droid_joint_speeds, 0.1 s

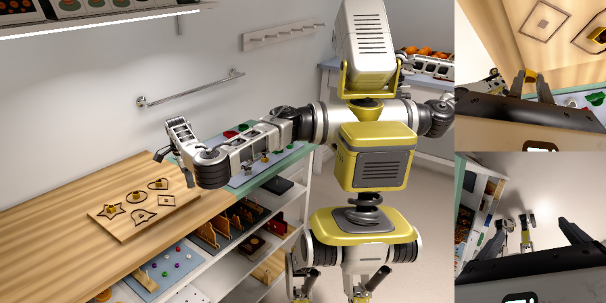R joints 113 61 -93 125 -71 98 -115, 336 -224 201, 0 0 -100, 0 -100 0, 110. L joints 95 138 -95 119 -87 90 89, 118 521 76, 4 -12 -99, 96 30 0, 26. Torso joints 350. Base. Camera -902 410 722, 88 -2 -47, -3 -100 -3

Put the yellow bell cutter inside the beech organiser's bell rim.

[-0.01, 0.00, -0.01, 0.01, -0.02, -0.02, 0.00, 0.00, 0.03, 0.07, 0.03, -0.79, 0.06, 0.08, -0.39, 0.82, 0.007, 0.000, 0.000, 0.00]
